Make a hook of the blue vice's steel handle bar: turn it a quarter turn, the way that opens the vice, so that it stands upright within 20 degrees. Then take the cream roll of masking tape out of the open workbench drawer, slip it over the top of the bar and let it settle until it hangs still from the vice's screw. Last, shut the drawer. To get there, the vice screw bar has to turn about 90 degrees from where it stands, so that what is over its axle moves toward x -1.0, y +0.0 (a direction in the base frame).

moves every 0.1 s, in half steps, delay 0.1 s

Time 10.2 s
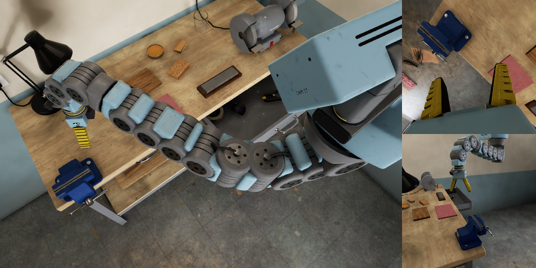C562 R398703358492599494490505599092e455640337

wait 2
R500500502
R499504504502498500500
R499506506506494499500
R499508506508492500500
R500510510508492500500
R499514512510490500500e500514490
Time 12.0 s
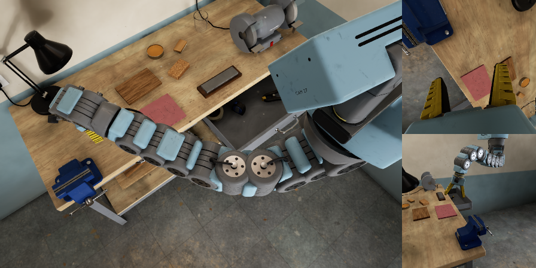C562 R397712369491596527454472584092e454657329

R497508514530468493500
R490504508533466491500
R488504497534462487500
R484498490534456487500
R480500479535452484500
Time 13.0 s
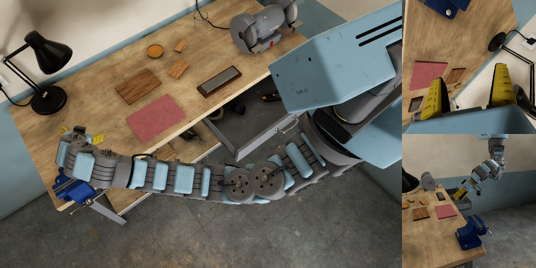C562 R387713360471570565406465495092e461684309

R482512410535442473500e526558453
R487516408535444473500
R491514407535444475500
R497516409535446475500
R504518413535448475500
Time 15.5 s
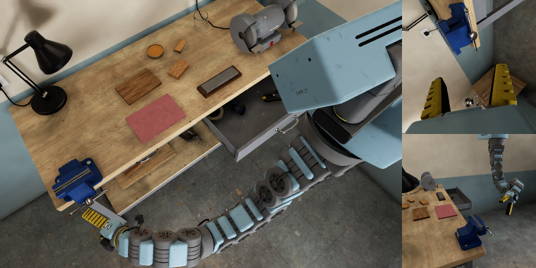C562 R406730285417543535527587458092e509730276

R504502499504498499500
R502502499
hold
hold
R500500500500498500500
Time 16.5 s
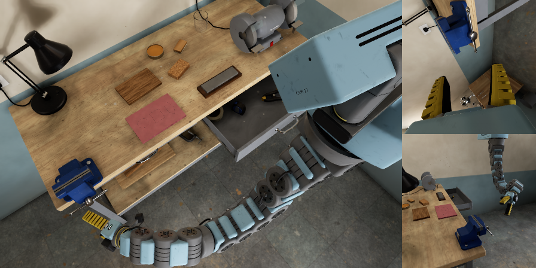C562 R405733286416542534529588462082e509731277

R429558530500498500485
R429562532500498500500
R431562533500498502485
R433558531
R438554528500498500490
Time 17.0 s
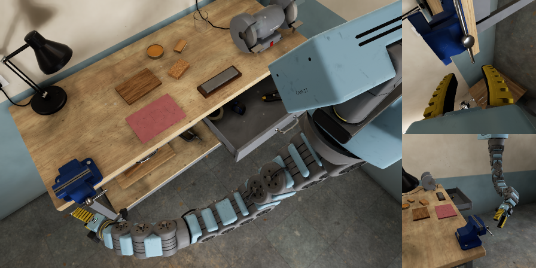C562 R385749294416541536528589463049e494732285

R447540524
R457530518499496498494
R463524516
R468516513498498500500
R483508504
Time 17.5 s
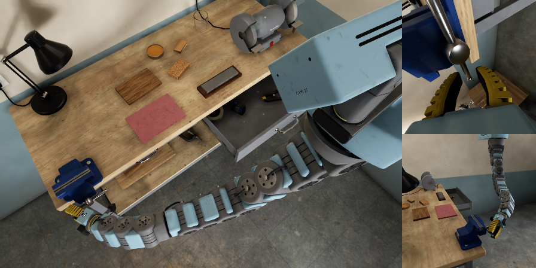C562 R371760301416541535528589464035e481727289

hold
hold
R500498500498500500473
hold
hold
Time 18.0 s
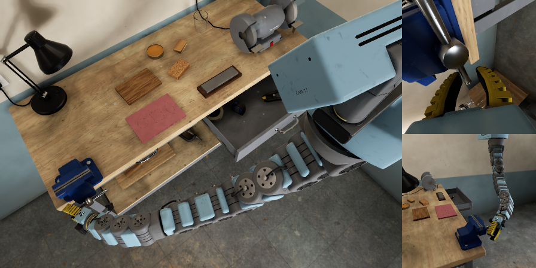C562 R369761302416541534528588463033e479726290

hold
hold
hold
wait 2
R502492499490508506500
R504482501479518509500
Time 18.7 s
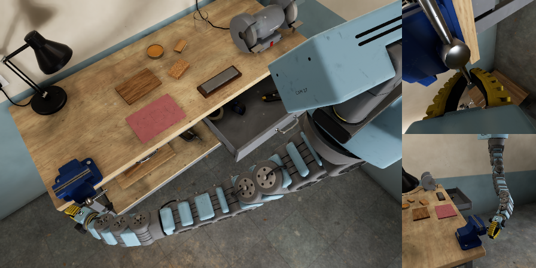C562 R369761302416541534528588463008e479726290

R504474501474520512500
R503474503474520514497
R505478505474520512506
R507476506476522513500
R508476508476522515500
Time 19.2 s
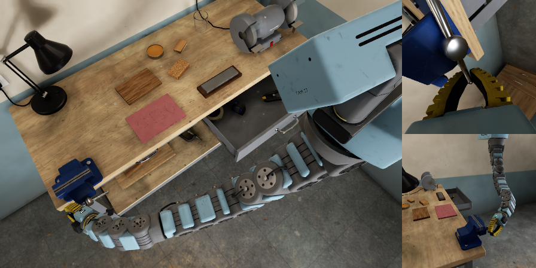C562 R370755302418541540510579440008e479724287

R508478508476520515500
R510478509476520515500
R512480511476520515500
R514484511476520515500
R514486511477520517500
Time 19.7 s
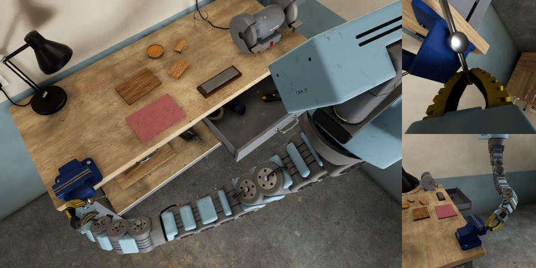C562 R373749304421540547486563423006e480723285

R515486514477520517500
R515488514478520515500
R515490514477520517500
R516492512477520517500
R517494514477518517500
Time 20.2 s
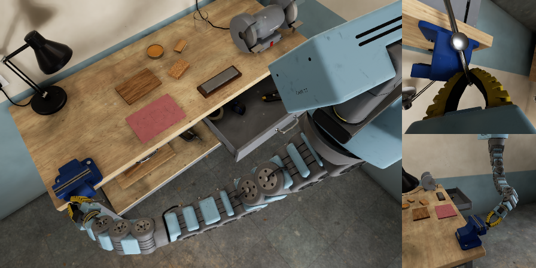C562 R377745308424539553462540416006e482724285

R517496514477518517500
R517496514477520517500
R518496512479520520500
R516496512479518520500
R514496511479516518524
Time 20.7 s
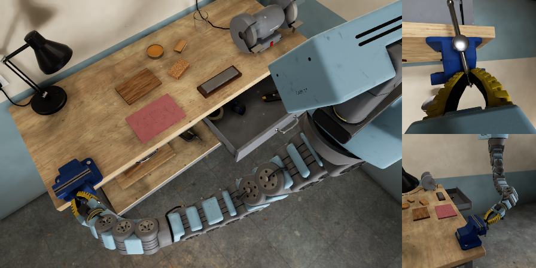C562 R381744311428538558442513419006e484725285

R509498506488512509500
R504500501
R500500500500500500500
hold
hold
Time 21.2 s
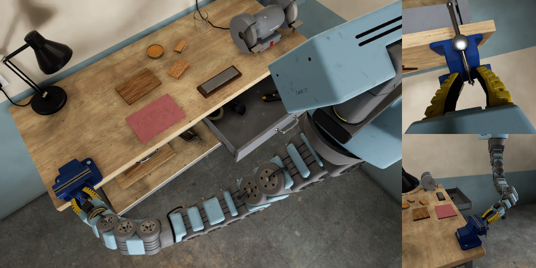C562 R383743313429538560435500424031e485726285

hold
hold
R516492483499498498500
R534482469497496497503
R541482465497496497500
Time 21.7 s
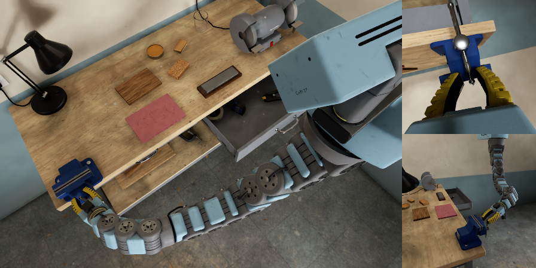C562 R385742312429539559436500423031e486726284

R539484466499496496500
R532482469499498496500e527500473
R524488477499500498500e520498476
R513492489e511498486
R505498497500500500500e503500495
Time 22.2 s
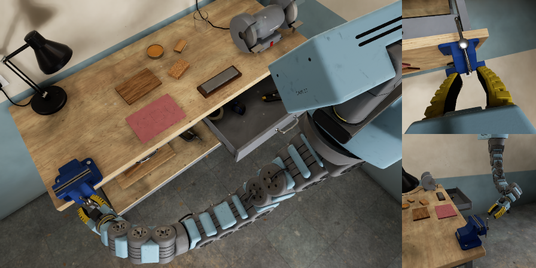C562 R395738303429543555439500421035e494727279

hold
hold
B500501499
B500507494
B500519484
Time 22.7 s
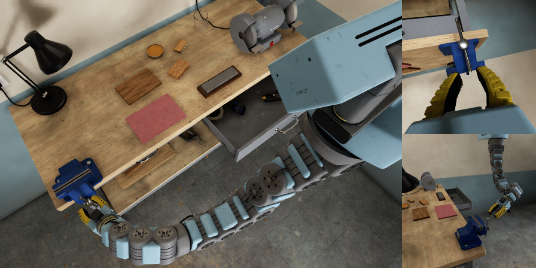C562 R395738303429543556439500421035e495727278

B500533473
B499544463
B498553455
B496558450
B493560449
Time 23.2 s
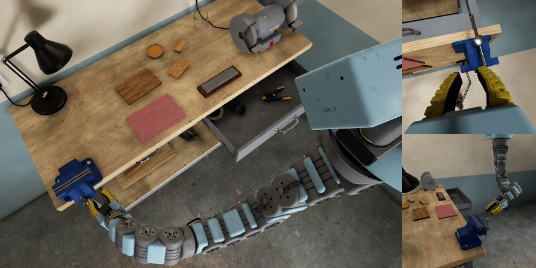C562 R405738310435543563430500429035e501727274

B491559450
B490554453
B490546460
B491535469
R498498500 B493522479
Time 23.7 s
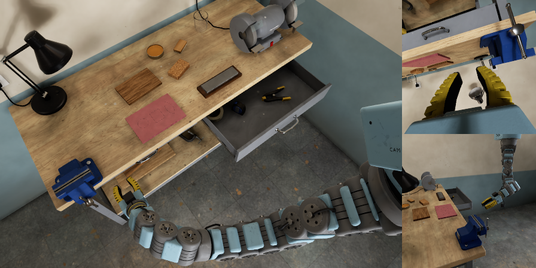C562 R426738321448543574418500443035e514727269

B497510490
hold
hold
hold
hold
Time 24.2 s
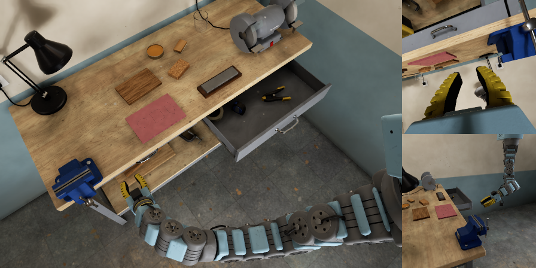C562 R430738324451543576416500446035e517727268

hold
hold
R523506526499496494500
R545512552497490485500
R563518571498488481500
R564516575498486481500
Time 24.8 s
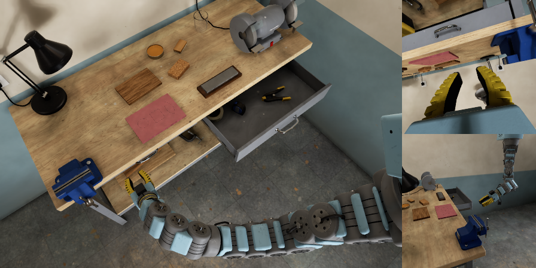C562 R435739330451546574418504443035e520729272

R569520580497486477500
R571520581497486477500
R572518577499486479500
R579522572499484479500
R582518569498484481500
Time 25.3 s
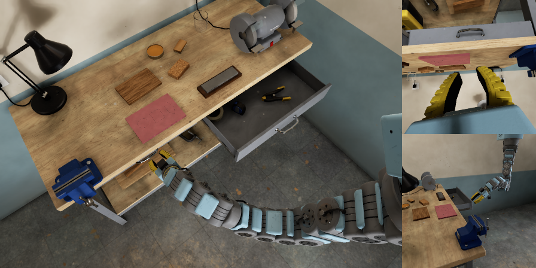C562 R454743350451557566429517432035e534733289

R583518565498484481500
R589518560498482481500
R591518557500482484500
R592516555499482485500e569508545
R595520549499482485500
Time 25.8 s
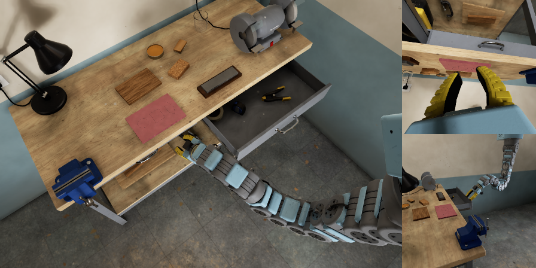C562 R478748367450566557445527421035e552736306

R597520543501482486500
R597516541503480486500
R598516536503480488500
R603518533505482489500
R604518529505482489500
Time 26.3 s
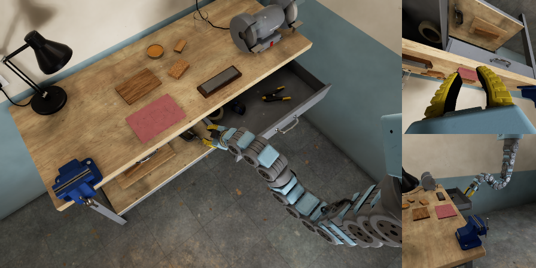C562 R505752379449571549464534413035e573738315

R603518526507480489500
R603520524509480490500
R604522521509482490500
R603522518510482492500
R603524518514482491500
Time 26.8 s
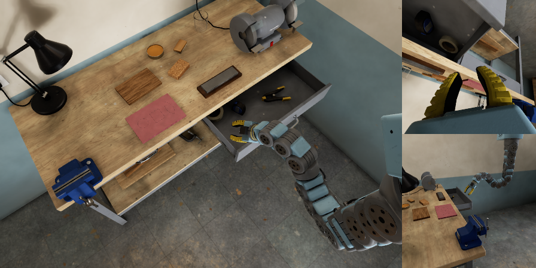C562 R533757385447572545484543411035e596740317

R603526518516484492500e576508481
R601528518516484492500e573506478
R599530517517484490500
R601534518519486488500
R599538517519488488500
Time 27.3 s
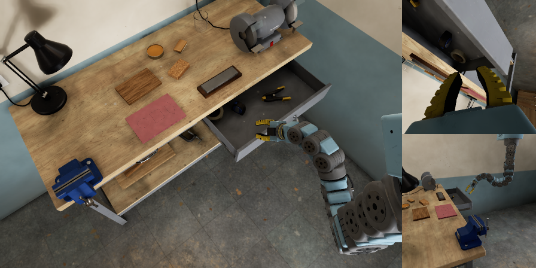C562 R561764390446570547503557418035e618741312

R596538519522488487500
R596540521524488485500
R596544521522490485500
R594544520522492485500e540506479
R592546520524492485500
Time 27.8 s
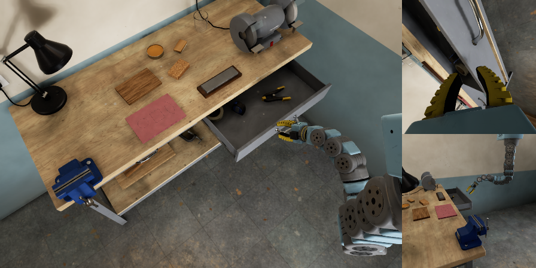C562 R589775396448566553520571432035e637740306

R586544518523494483500
R580540517521496482500
R562532515515496487500
R545524511511496490500
R523512507506500493500
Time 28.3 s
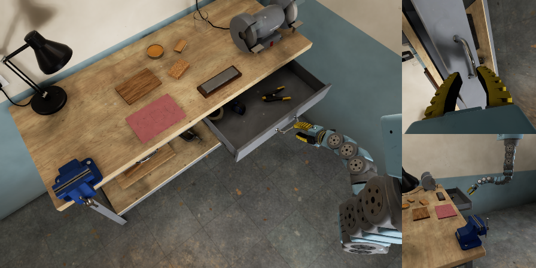C562 R611786401452561562534579449035e644744303

hold
R496500499500500498500
hold
hold
hold
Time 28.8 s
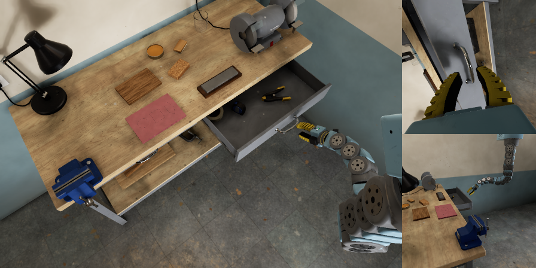C562 R614788401453561564537579451035e644744303

hold
R500500502
hold
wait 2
R486516515
R474532531501500502496
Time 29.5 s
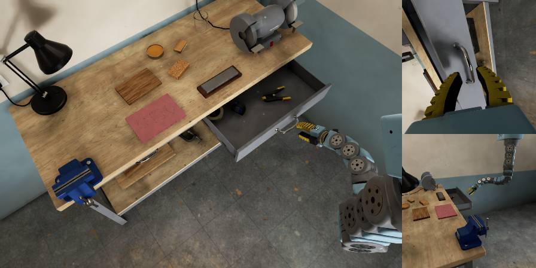C562 R614788402453561564537579451035e644744303

R469534536
R477534529
R478530524
R479524520
R489514510
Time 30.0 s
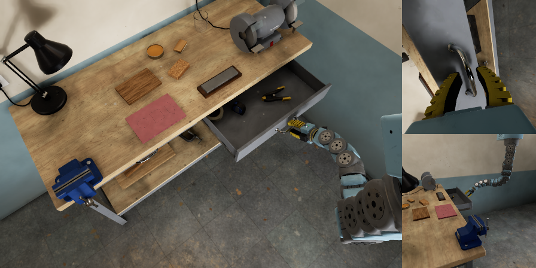C562 R607797411452560564536580452033e637749312

R497504503
hold
R500500500500500500468
hold
hold
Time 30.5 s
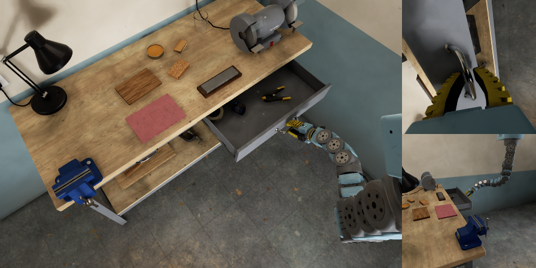C562 R606798412452560564536580452014e636750314

hold
hold
hold
hold
hold
R515494479
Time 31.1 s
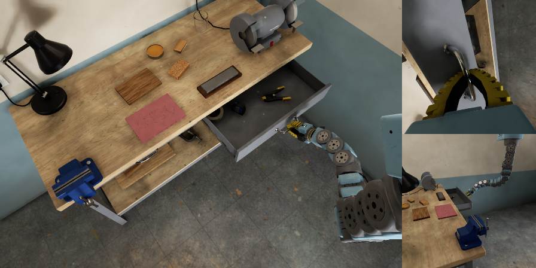C562 R606799412452560564536580452000e636750314

R532494458
R542496444
R542496444
R536496453
R530496462500500500524
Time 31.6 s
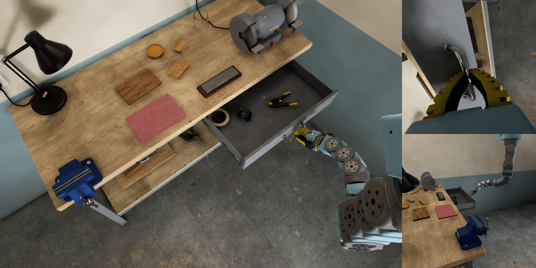C562 R614799401452560564536580452000e640749304

R518496477
hold
hold
hold
hold
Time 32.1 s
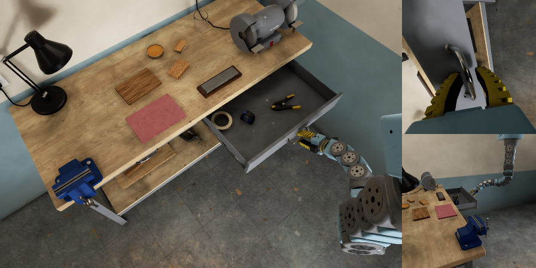C562 R617798397452560564536580452031e642749299

R516476483494504492500
R529450466489508485503
R530432462489506485500e535438467
R517418471494502490500
R496410489497496495500
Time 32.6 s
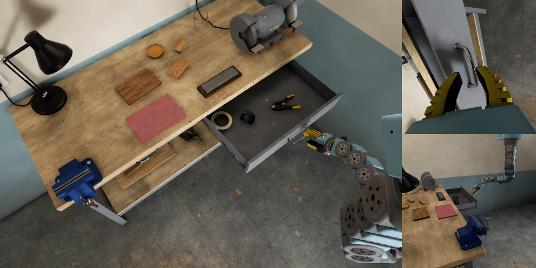C562 R622785390462569562541573445035e649739294

R475412500499490496503
R449428517500484492500
R426446528500480490500
R412458535501478488500
R410470534500478484500
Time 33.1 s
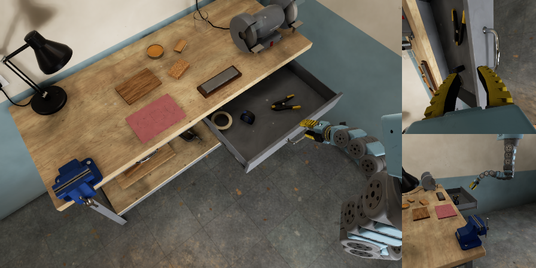C562 R609766393461572557554568451039e652726300

R408482534498480481500
R406492533497484479500
R406500531497486477500
R410504532498488475500e423502581
R415510527496490474500e415506574
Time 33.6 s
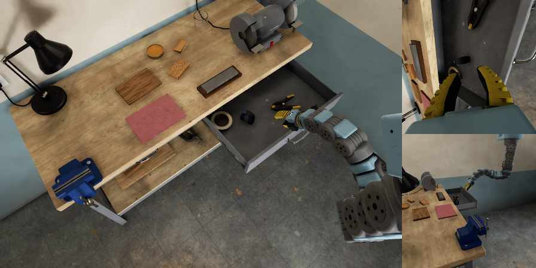C562 R583763403468581550574554461039e640721323

R416512523496492474500
R423514523498494475500
R422510518498496473500
R422508518496496472500e390498550
R415508519497496469500e363512540
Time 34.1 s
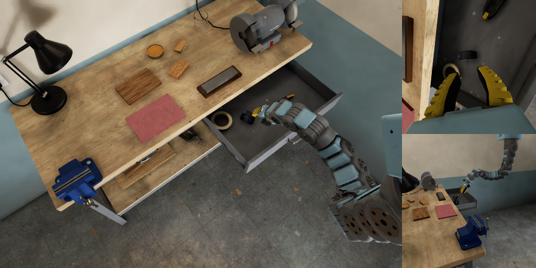C562 R561767409485588546588533465039e616721341

R406510515498498467500e339518528
R403514510498498467500e331514518
R409520509498498467500e334508506
R430534508498498473500
R453546507500500484500
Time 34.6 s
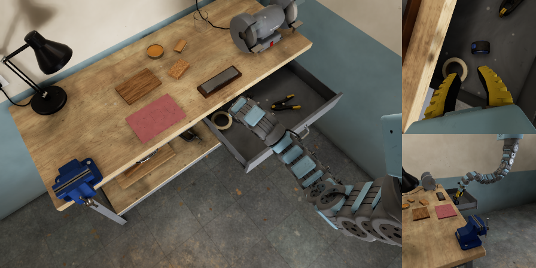C562 R536772414510590542594505467039e574724348

R479550509502500492500
R490542508
R501524504
hold
R504502501
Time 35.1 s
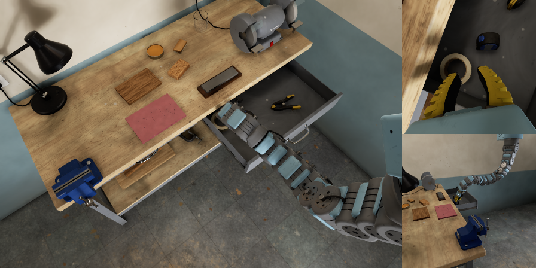C562 R531782415515589542594500467039e561726347

hold
hold
hold
R500528510500502500500
R500558518500504500500
R499568520500504500500
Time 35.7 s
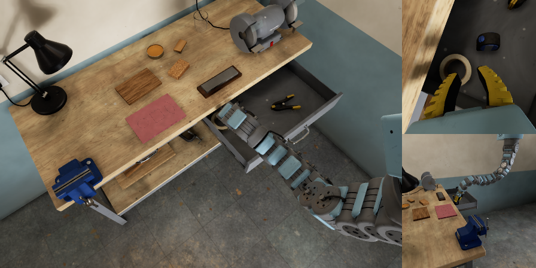C562 R532784416515589542594500466039e561727347

R502568519500504502500
R502556519
R505546515502502500500
R505538514
R499530512
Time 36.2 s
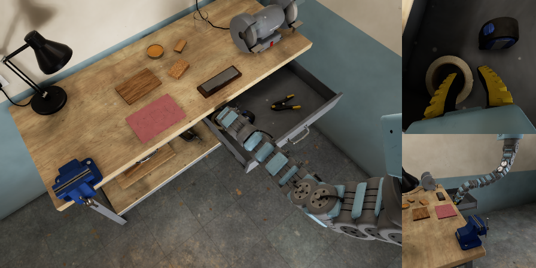C562 R533802421517590541593499463039e552729349

R502516509
hold
hold
R498500501500498500461
hold
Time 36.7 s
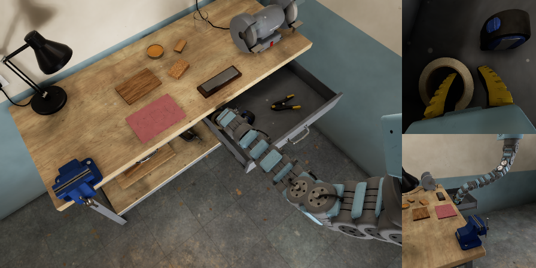C562 R533806423517590541593500463039e549728350

hold
hold
hold
hold
hold
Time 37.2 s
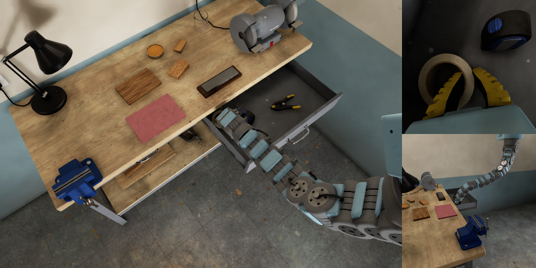C562 R533806423517590541593499464013e549728350

hold
R506480493
R512456484
R526450475500502500500
R527444472
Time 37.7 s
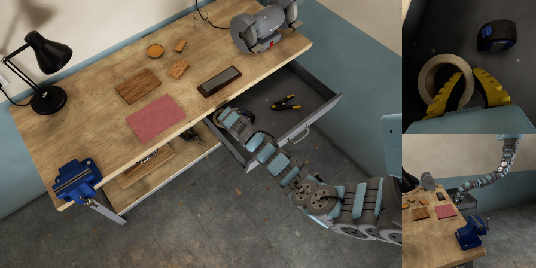C562 R534799421516589542593500464012e555729349

R526440467e569466502
R523436471498500500500e564454509
R517422479
R515430487
R503440497
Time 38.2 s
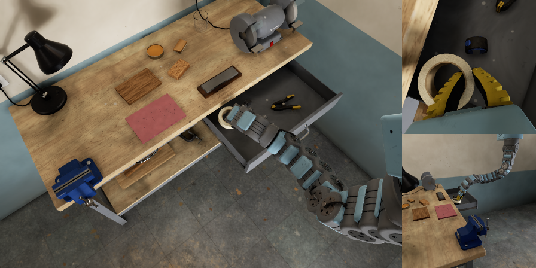C562 R541781413516589542593501464012e573724348

R500450502
R501468502
R502484500
R500496500
hold
